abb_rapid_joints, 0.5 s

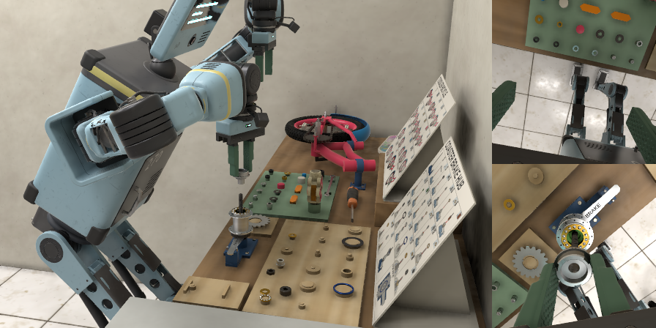R joints 144 49 -91 124 -67 96 -74, 392 -195 204, 0 0 -100, -50 -87 0, 33. L joints 157 47 -79 113 -50 113 -103, 354 213 354, 0 0 -100, 0 -100 0, 110. Torso joints 363. Base. Camera 715 -1389 627, -24 92 -32, 97 25 -1
T_ROB_R: MoveAbsJ [144.1,49.1,-90.8,124.1,-67.2,95.5,-74.2], vmax, fine, tool0;
T_ROB_R: g_MoveTo 33.3;
T_ROB_L: MoveAbsJ [156.6,47.2,-78.6,112.8,-49.6,112.6,-103.2], vmax, fine, tool0;
T_ROB_L: g_MoveTo 110.0;
Set_torso [363.4];
Set_base [0.0,0.0,0.0];

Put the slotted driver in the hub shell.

T_ROB_R: MoveAbsJ [140.2,50.3,-94.3,127.7,-73.3,90.9,-73.1], vmax, fine, tool0;
T_ROB_R: g_MoveTo 0.0;
T_ROB_L: MoveAbsJ [156.6,47.2,-78.6,112.7,-49.6,112.7,-103.3], vmax, fine, tool0;
Set_base [-0.1,-0.1,0.0];
